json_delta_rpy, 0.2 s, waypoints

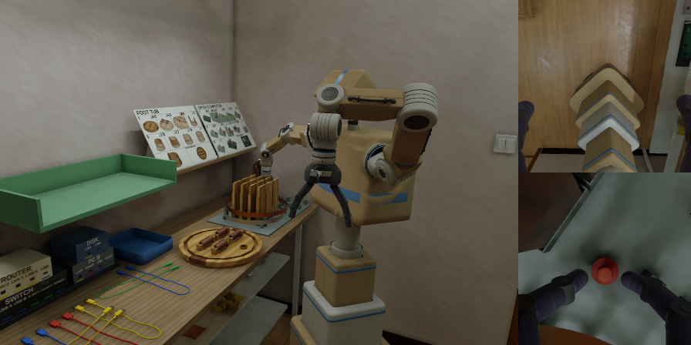R 88 -794 48, -4 -20 -98, -98 20 0, 30, tips 0 -23 146, 0 23 147. L 335 400 376, 0 0 -100, 77 -64 0, 126, tips 0 75 146, 0 -74 147. Base. Camera 766 1233 716, -29 -93 -24, -95 30 2

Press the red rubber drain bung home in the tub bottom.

{"right": {"position": {"x": -0.3, "y": -0.4, "z": -11.9}, "rotation": {"roll": -0.1, "pitch": -0.1, "yaw": 0.0}, "grip": 0.24, "thumb": {"thumb_x": 0.0, "thumb_y": -0.2, "thumb_z": 0.1}, "index": {"index_x": 0.0, "index_y": 0.3, "index_z": 0.1}}, "left": {"position": {"x": -0.2, "y": 0.1, "z": 0.0}, "rotation": {"roll": -0.1, "pitch": 0.0, "yaw": 0.0}}}
